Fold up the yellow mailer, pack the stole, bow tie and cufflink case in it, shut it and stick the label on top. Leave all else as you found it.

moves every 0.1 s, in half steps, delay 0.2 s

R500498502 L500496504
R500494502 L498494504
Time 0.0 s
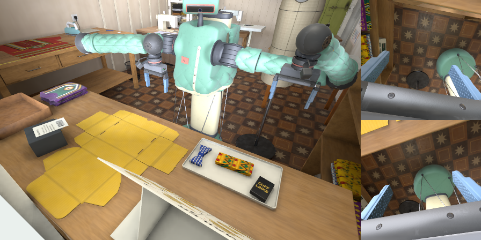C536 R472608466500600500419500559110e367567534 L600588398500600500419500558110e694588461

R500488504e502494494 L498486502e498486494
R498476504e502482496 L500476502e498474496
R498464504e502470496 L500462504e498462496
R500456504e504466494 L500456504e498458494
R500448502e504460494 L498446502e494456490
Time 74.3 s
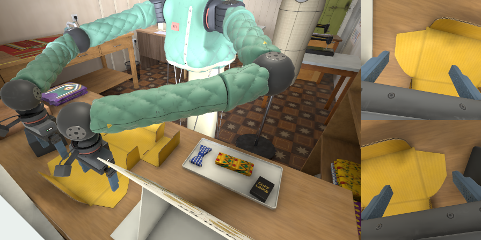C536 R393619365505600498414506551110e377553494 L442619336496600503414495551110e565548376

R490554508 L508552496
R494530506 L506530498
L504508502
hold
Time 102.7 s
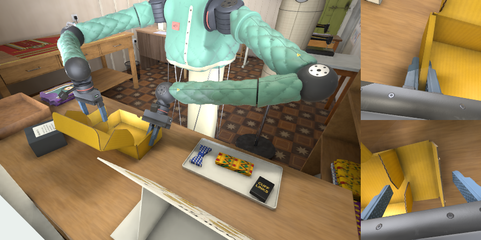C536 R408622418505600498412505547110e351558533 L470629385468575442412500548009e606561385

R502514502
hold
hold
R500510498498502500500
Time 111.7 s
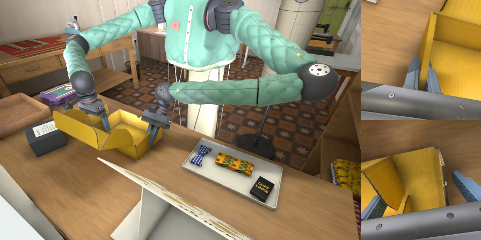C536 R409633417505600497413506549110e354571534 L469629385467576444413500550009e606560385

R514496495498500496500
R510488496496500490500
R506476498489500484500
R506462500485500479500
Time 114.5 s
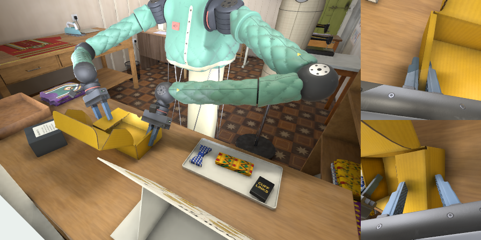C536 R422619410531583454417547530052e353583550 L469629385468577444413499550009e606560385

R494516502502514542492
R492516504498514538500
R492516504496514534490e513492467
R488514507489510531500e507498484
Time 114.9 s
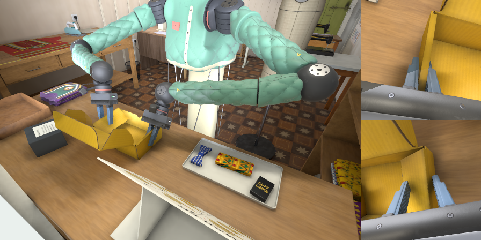C536 R421622410497590457411517542040e354578539 L469629385468577444413500550009e606560385

R490512508481506525490e502508502
R488508511477504519490
R488506509479502515490
R488508509482500511490
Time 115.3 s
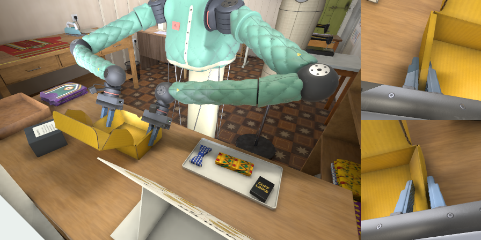C536 R420625410474584451412501548023e356577536 L469629385468577444413500550009e606560385

R488508507486500509491
R490508506492500506492
R492506504498500504493
R494506504500502502494
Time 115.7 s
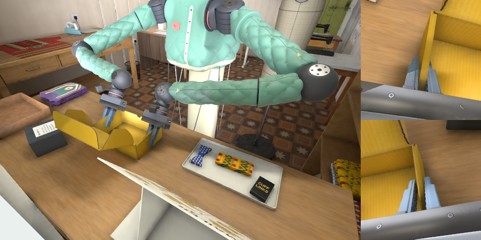C536 R419625411467573440412501548013e355580540 L469629385468577445413499550009e606560385

R494506504502502500495
R494506502502500500495
R494506502502500502495
hold
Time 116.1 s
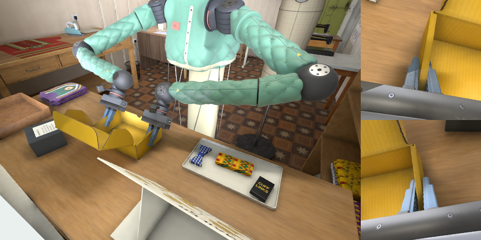C536 R418625411466571439413501549010e355581541 L469629385468577445413499550009e606560385

hold
hold
R496504502
hold
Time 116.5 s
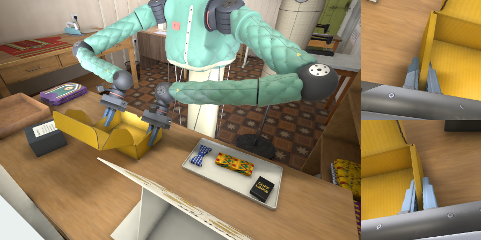C536 R418626412465571439413500549009e355581541 L469629385468577445413500550009e606560385

hold
hold
R496504502
R496506502500498498507
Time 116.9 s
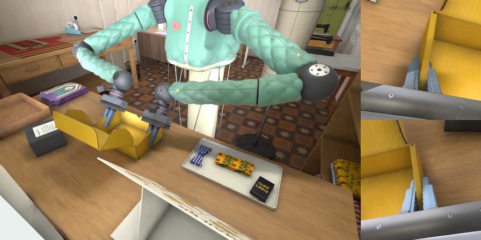C536 R418626412465571439413499549008e355581541 L469629385468577445413500550009e606560385

R498512502
R498520502
R498530502e504508500
R498538502
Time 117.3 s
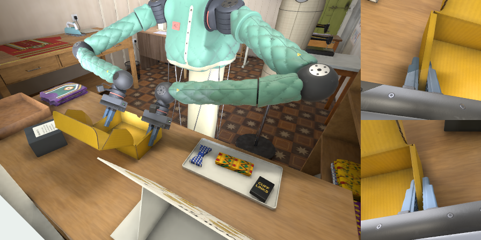C536 R418626412465571439413500549009e355581541 L469629385468577445413500550009e606560385

R498542502
R498544500
R498540500
hold
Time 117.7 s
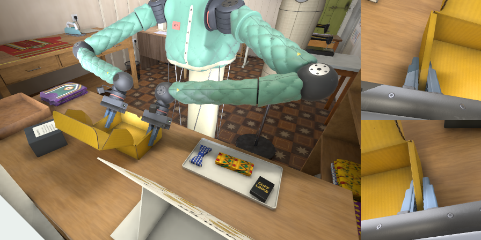C536 R418628412465572440413500550009e356582540 L469629385468577445413500550009e605560385

hold
hold
R496534498492498504510 L500512500494500504510
R496534498492498504505 L500512500494500504505
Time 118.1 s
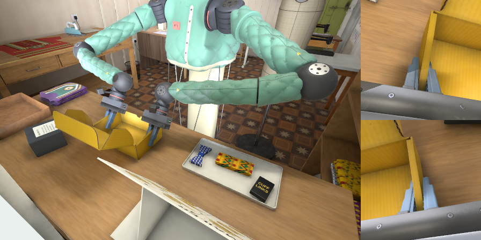C536 R418629412466574442413500550010e356582540 L469629385468577445413500550009e605560385

hold
L500512500
R494530496490498506500
R494528496
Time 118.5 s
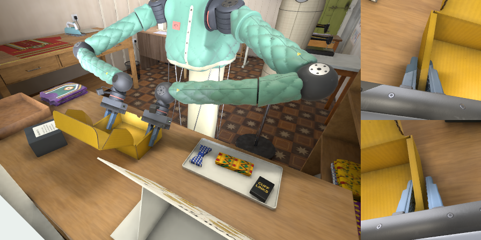C536 R419629412467575443413500549018e356582540 L469630385468577445413499550014e606560385

hold
hold
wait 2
R494526498488500507506 L500510500492500502507
R494518498 L500506500490498502500
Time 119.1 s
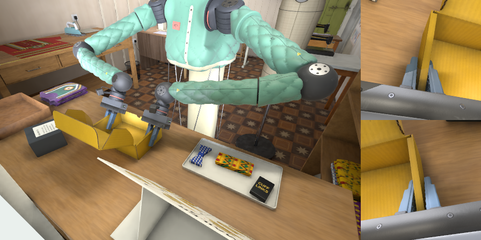C536 R419629412468576443413500549014e356581540 L469630385467577445413499550014e606560385

R494506500490500506510 L498498500490498504507
R496490504492500506500 L496488500490498504500
R500474508494500504500e496492500 L498476502
R507452518500500500500e492476496 L502452510498498500500
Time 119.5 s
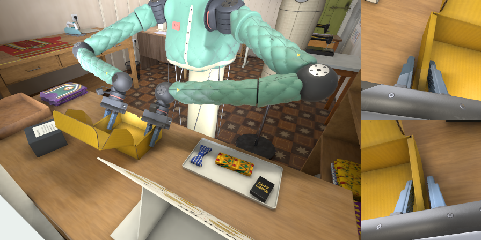C536 R419629412468575443413500549024e356581540 L469629385467576443413499549024e606561385

R513432529510500494500e490464492 L511428522508498494500
R518426537520500489500e491460488 L517420531520500489500
R518430535525500485503e493460482 L520428535525500485507
R505438528527494487500 L525450527523510483500
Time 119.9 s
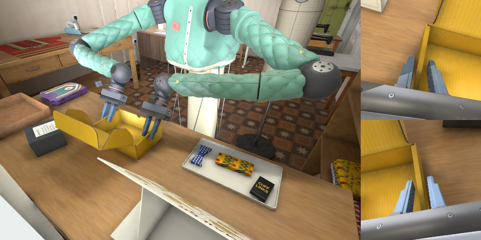C536 R420619416470579446413500549024e354577540 L470618387470578445413500549024e606557384

R489448521528484489505 L533478519519524481512
R475458517524476491500 L552494504513540479500
R467468521520472491500 L574498491509552480517
R471480521514470493500 L593500480507560480500e598462544
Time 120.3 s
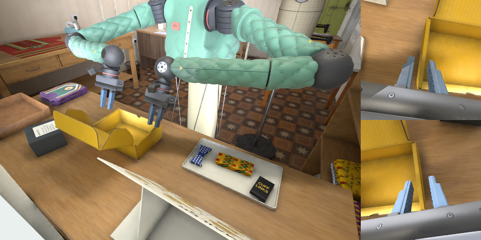C536 R420607421481590461409499542029e351567539 L476610392475589461419503558024e611550384

R481490515506468496504 L601500473507562480505e596460548
R488498509500470498500 L601500467507560480500
R488500507498470498500 L603504465507560478505
R490498504496468498500 L606502461505560478500
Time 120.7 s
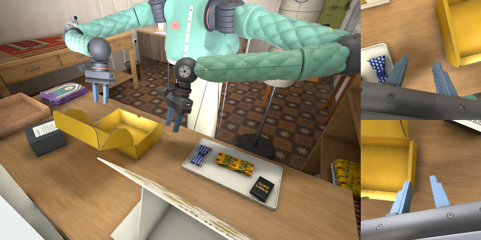C536 R415603424493593465402500521033e347562545 L495610387475594477452509587045e631541393

R490498504496466498503e493494520 L610502459505562480505
R490500506496462498500 L616502457505562478500
R490498508496458498503 L620504457507562478506
R490500508496454498500 L620506457507560478500
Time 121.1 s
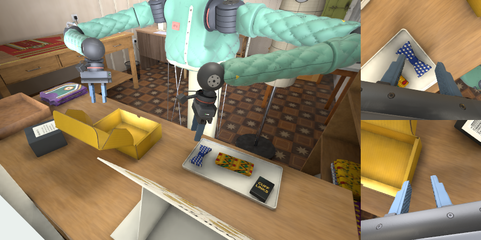C536 R413603424502593462400501497036e345561551 L518611378483598490495509599055e648536405

R488496507494448498500 L622506454505558480505
R490498504494444496500 L604510461503544484500
R490498504494442496505 L577514475502528490500
R490498504494444498500 L551526484500514494500
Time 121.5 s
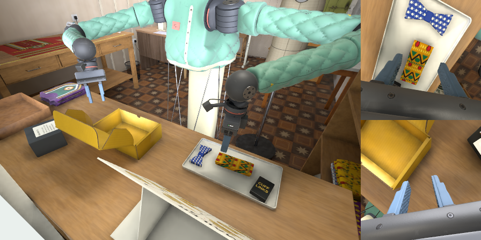C536 R411603426517591463407502462039e343560557 L543613368495600499537502593066e660532415

R492498504494446498503 L536542490
R494498504496450498500e503502486 L522550495
R496498504496454498503 L512542499500500500500
R496496502496462498500 L506524500
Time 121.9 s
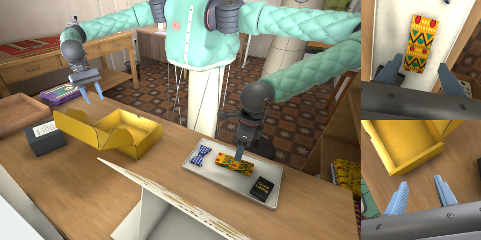C536 R410603426533589469430501429047e343561560 L554620364499600500545500589066e664531419

R496496504496470498500
R498496504498482498500
hold
hold
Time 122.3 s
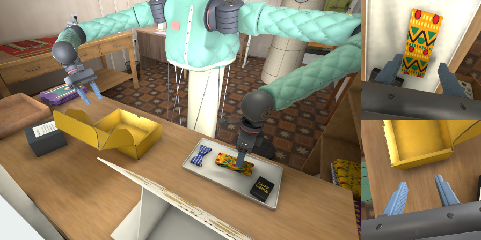C536 R409603426541588476450500413050e343561558 L555625363499600501545500589066e664532419

hold
hold
hold
R498500502
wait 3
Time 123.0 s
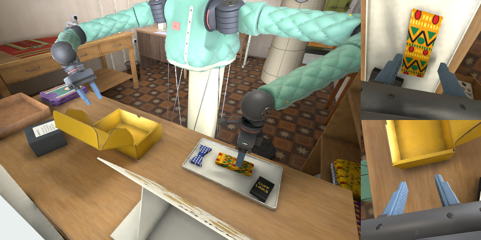C536 R409603426541588477451500413050e343562558 L555625363499600500545500589066e664532419

L492504500
L484512499500500498500
L484520501
L492524500
L498528502
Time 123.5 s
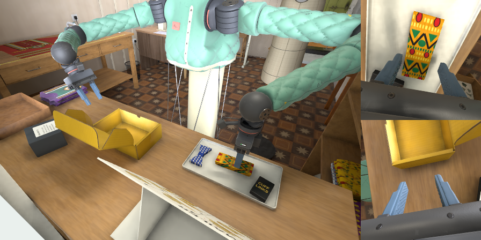C536 R409603426541588477451500413050e343562558 L553626363499600500545500589066e662533417

L500530504
L500522504
L500508502
hold
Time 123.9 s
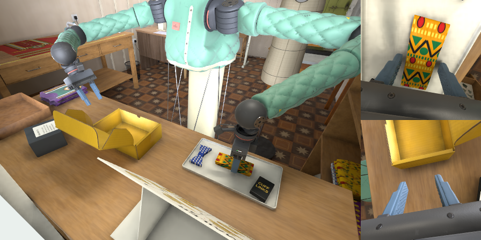C536 R409604426541588477451500413050e343562558 L552633363500600501545500589066e660534415

hold
L500496502500500498460
L500496502500500498460
L500496502498500500460
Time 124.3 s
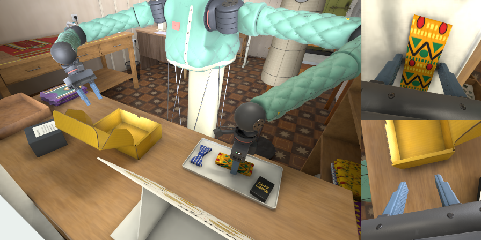C536 R409604426541588477451500413050e343562558 L552634363500600501545500589066e660534415

L500496502498500500460
L500496504500500500490
L500496504500500500490
L500498502500500500490
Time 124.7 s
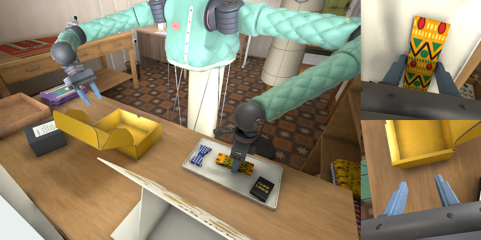C536 R409604426541588477451500413050e343562558 L552634363500600500545500589052e660534415

L500496502500500500490
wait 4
L496474504
L492452504
R500498504 L488438507
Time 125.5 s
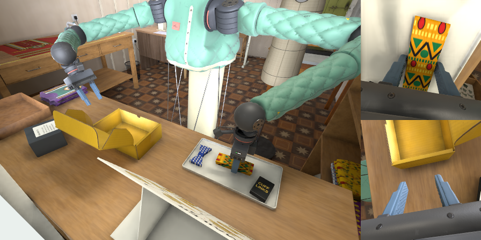C536 R409604426541588477451500413050e343562558 L552634363500600500545500589052e660535414

L482436509500498500500
L471444513500490500500
L455454516500478500500
L433462521500462500500
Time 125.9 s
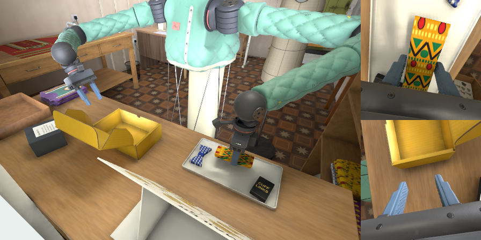C536 R409604426541588477451500413050e343562558 L550624364500600500544500590052e661533415

L417464528500448500500e446512446
L407468532500438500500e433510441
L403468532500434500500
L403474534500436500500
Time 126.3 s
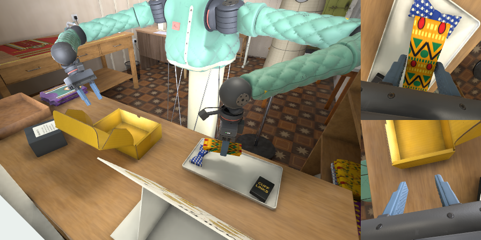C536 R409604426541588477451500413050e343562558 L537616368500600500520500598052e654535409

L400476537500434500500
L398480537500434500500
L392480539500434502500e397512439
L386482543500436502500
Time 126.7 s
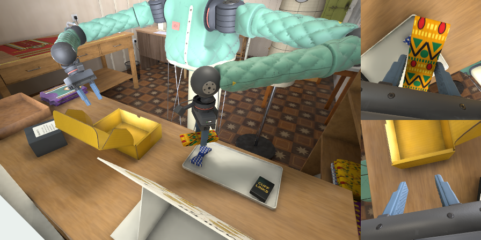C536 R409604426541588477451500413050e343562558 L517611374500600500473500596052e640537398

L384484545500444500500
L388490545500456500500
L394496545500470500500
L394502547500478502500e382520463
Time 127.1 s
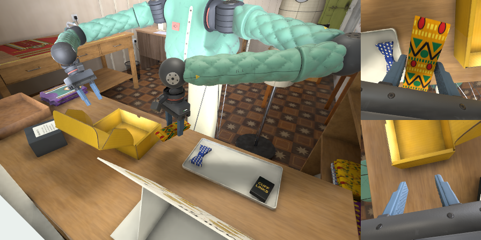C536 R409604426541588477451500413050e343562558 L493608383500600500434500575052e619540387

L392504547500482502500e378520467
L390506551498484502500e373520472
L392512551498486500500e373524478
L392512551500488500500e371522484
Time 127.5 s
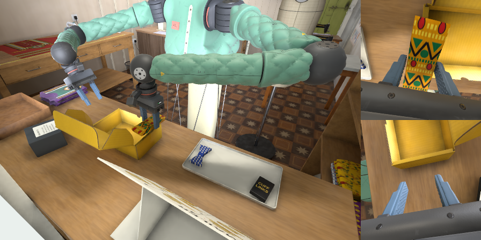C536 R409603426541588477451500413050e343561558 L470608392500600501421500561052e596543379

L400514547500488500500e379524491
L410514544500490502500e392524497
L422512540500492502500e406520500
L435512533
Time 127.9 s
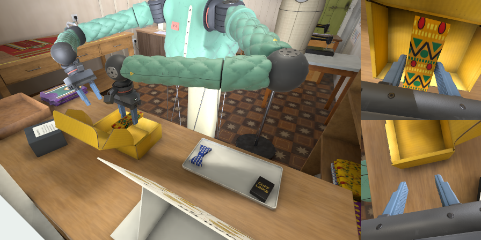C536 R409604426541588477451500413050e343562558 L448612402501600500415500553052e571547376

L453508524500498500500
L475504513
hold
hold
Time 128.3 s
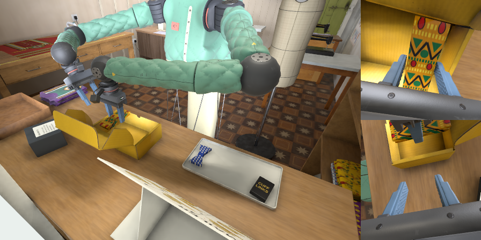C536 R409604426541588477451500413050e343562558 L434615408500600500413500550052e556550376

L502496502
hold
hold
L502520502498498500500
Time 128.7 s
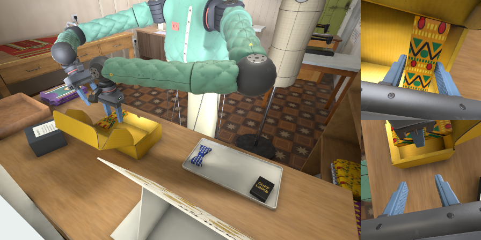C536 R409604426541588477451500413050e343562558 L433615409500600500413500550052e555550376

L502544502
L502556502
L502556502
L502550502
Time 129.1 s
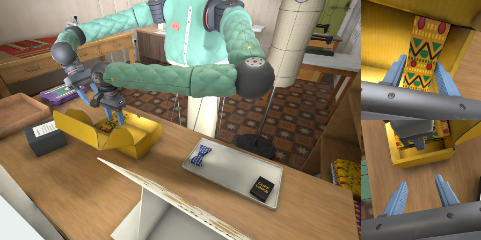C536 R409604426541588477451500413050e343562558 L433621409500600500413500549052e554553377

L502538502e490518504
L502530504
L502522502
L500514502
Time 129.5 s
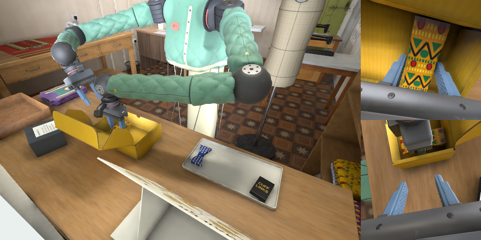C536 R409604426541588477451500413050e343562558 L433632409500600500413500549052e554558378

L500504500500498500511
hold
hold
hold
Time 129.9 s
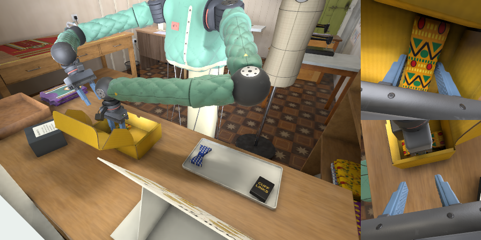C536 R409604426541588477451500413050e343562558 L433634409500600500412500548052e554559378

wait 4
L502498502
hold
hold
hold
L502464502
L502428502
L500408500e496460492
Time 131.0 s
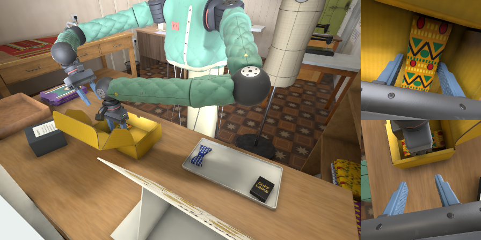C536 R409604426541588477451500413050e343562558 L433634409500600500412500548063e554560378

L504412502500500500495
L512430497
L528454491500500500488
L557468475
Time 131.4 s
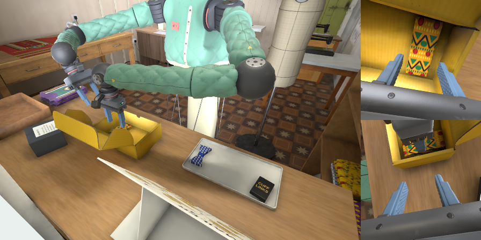C536 R409604426541588477451500413050e343562558 L433619409500600500412500548063e555552376

L588474460500502500482
L612478451e608484503
L624480446500500500494e623478509
L630482444e627478516
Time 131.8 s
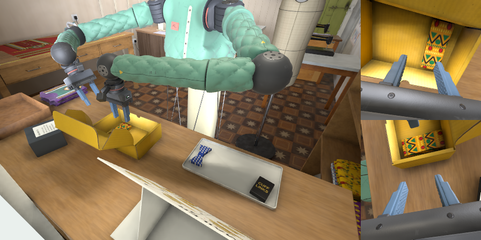C536 R408604426542588477451500413050e343562558 L444611404500600499413500549044e568548376

L628488446500500498494
L624490450
L620494455500502500500
L616498463
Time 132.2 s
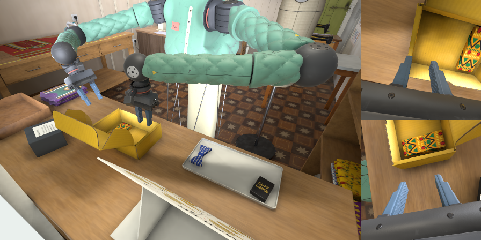C536 R409604426541588477451500413050e343562558 L471608392500600499413500549032e596543379

L615504471500502500500e596486542
L615512479500504498500e592482544
L609516483
L598522490500502498500
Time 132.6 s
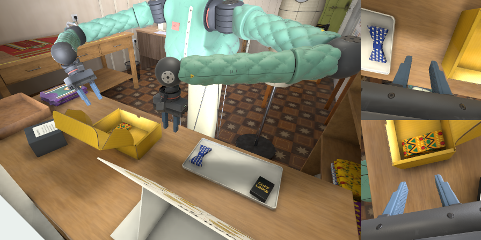C536 R409604426541588477451500413050e343562558 L496608383499600500413500550032e622540388

L576524493500502500500
L556536494
L538546496
L524550497
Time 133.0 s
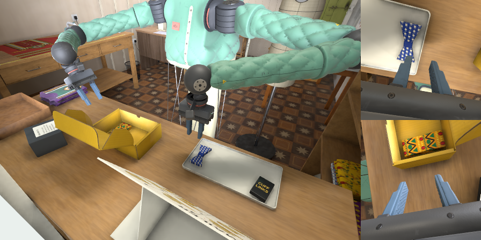C536 R409604426541588477451500413050e343562558 L516613380499600500414500552032e640538398

L516546499
L508524502
L504506502
hold
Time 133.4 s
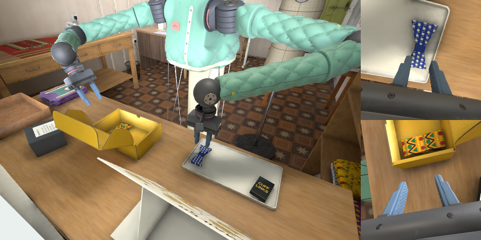C536 R409604426541588477451500413050e343562558 L522624378500600500415500552032e644539401

L500496504
hold
hold
L498496502
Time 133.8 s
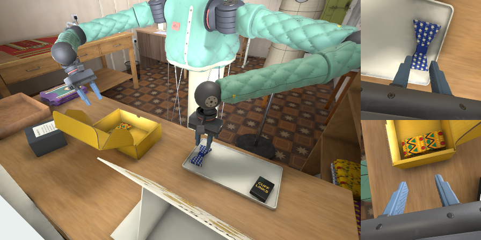C536 R409604426541588477451500413050e343562558 L523625378500600500415500552032e644539401

L496496504
hold
hold
L500496502
hold
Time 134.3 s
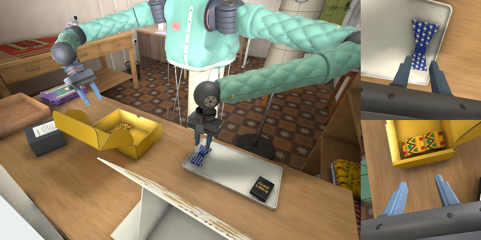C536 R409604426541588477451500413050e343562558 L522625379500600500415500552032e644540401

L500500496500498500500
L495506486500494498500
L495512482500492498500
L495520486500494500500
L498526492
L498532500
